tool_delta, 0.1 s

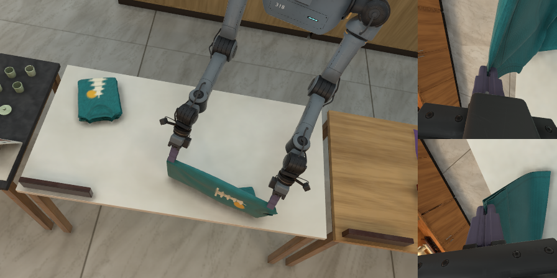R 9 1320 627, -23 84 -50, 34 55 76, 4. L 408 1320 445, -23 83 -50, 34 55 76, 4. Base. Camera 1555, 11 87 48, 99 -12 0

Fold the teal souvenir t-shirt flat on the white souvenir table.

R500499515501500500496 L500500515501500500497
